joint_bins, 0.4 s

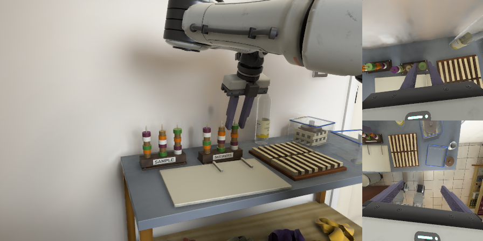R joints 126 31 -99 96 -59 97 -116, 422 -127 299, 0 0 -100, 0 -100 0, 128. L joints 98 33 -102 83 80 -74 63, 613 200 112, 33 6 -94, 19 -98 0, 35. Torso joints 285. Base. Camera -153 477 343, 96 -13 -26, -14 -99 -1

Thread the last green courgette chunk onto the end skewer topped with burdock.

128 128 128 128 128 128 128 255 129 133 128 142 125 126 137 71 128 128 128 128
